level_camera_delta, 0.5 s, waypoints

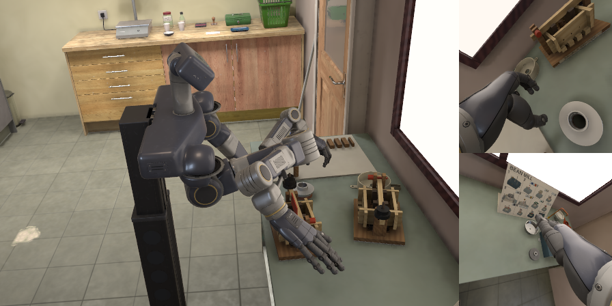R 123 765 854, -1 100 2, 87 2 -50, 28, tips 56 104 74, 27 141 100, 4 153 102, -18 144 97, -40 121 87. L 310 987 1689, 0 100 -2, -97 1 26, 55, tips 15 -12 124, 24 -81 125, 6 -82 125, -10 -40 66, -21 -40 59. Base. Camera 1908, -3 48 88, 100 7 0

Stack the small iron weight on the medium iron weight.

R500500500500500500499t500500500i500503496m500499500l499502497 L394537655501502500501t500501500i500500500m500500500r500500500l500500500 B500500500
